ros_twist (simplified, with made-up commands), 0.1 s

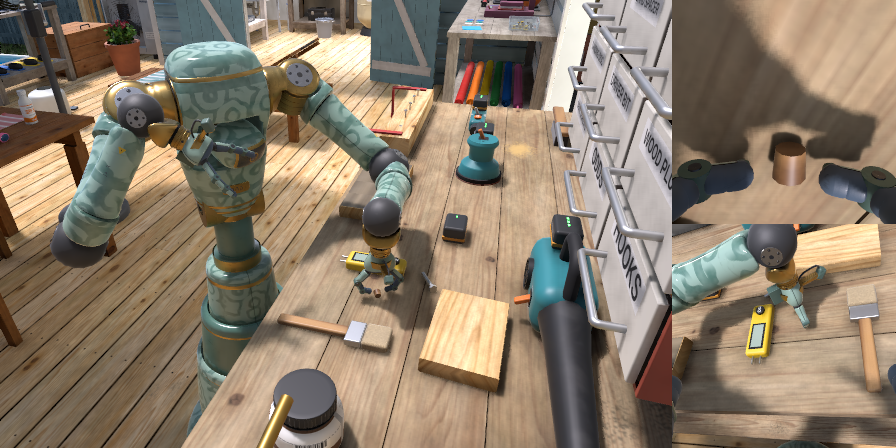R 307 -46 261, 37 73 -58, 76 -59 -27, 83, tips 0 -50 96, 0 49 97. L 416 159 6, -3 2 -100, -35 -94 0, 24, tips 0 18 84, 0 -16 84. Camera 1027 -237 607, -76 38 -52, 46 89 -2

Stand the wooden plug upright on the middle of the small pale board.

right_twist: {linear: {x: 0.000, y: 0.000, z: 0.000}, angular: {x: 0.00, y: 0.00, z: 0.00}}
right_gripper: {position: 0.083}
right_thumb: {thumb_x: 0.000, thumb_y: 0.000, thumb_z: 0.000}
right_index: {index_x: 0.000, index_y: 0.000, index_z: 0.000}
left_twist: {linear: {x: -0.001, y: -0.005, z: -0.009}, angular: {x: 0.24, y: 0.64, z: 0.01}}
left_gripper: {position: 0.025}
left_thumb: {thumb_x: 0.000, thumb_y: 0.000, thumb_z: 0.000}
left_index: {index_x: 0.000, index_y: 0.000, index_z: 0.000}
